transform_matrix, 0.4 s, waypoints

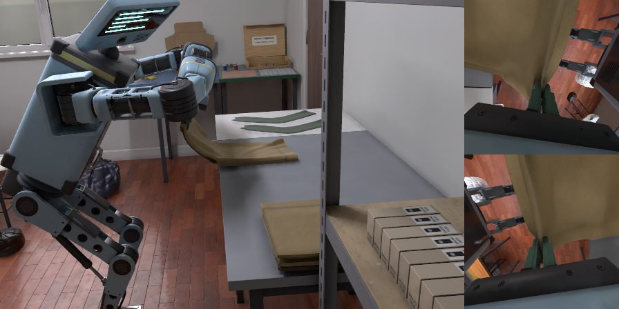R 378 -84 148, -31 0 -95, 95 0 -31, 7. L 382 96 149, -32 -1 -95, -95 1 32, 5. Base. Camera 448 -1601 570, 5 94 -34, 100 -8 -5
right matrix: 0.004 0.951 -0.310 0.378 1.000 -0.003 0.005 -0.084 0.004 -0.310 -0.951 0.148; gripper: 0.007
left matrix: -0.012 -0.948 -0.318 0.382 -1.000 0.015 -0.007 0.096 0.011 0.318 -0.948 0.149; gripper: 0.005
base: 0.000 0.000 0.000

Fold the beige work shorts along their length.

right matrix: 0.003 0.942 -0.337 0.365 1.000 -0.002 0.005 -0.085 0.004 -0.337 -0.942 0.151; gripper: 0.006
left matrix: -0.012 -0.939 -0.343 0.369 -1.000 0.012 0.004 0.096 0.001 0.343 -0.939 0.152; gripper: 0.000
